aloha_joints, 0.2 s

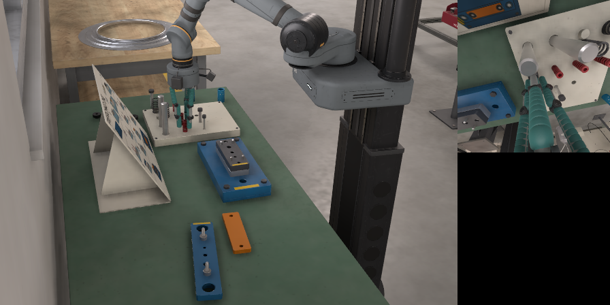R joints -39 80 56 96 -8 33 -84, 479 -161 57, -1 1 -100, 57 -82 -1, 24. Torso joints 854. Base. Camera 685 1518 879, -18 -86 -48, -98 20 1
[-0.680, 1.400, 0.976, 1.682, -0.141, 0.571, -1.473, 0.19, 0.854, 0.000, 0.000, 0.000]

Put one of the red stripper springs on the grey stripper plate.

[-0.681, 1.402, 0.979, 1.683, -0.138, 0.563, -1.473, 0.09, 0.854, 0.000, 0.000, 0.000]
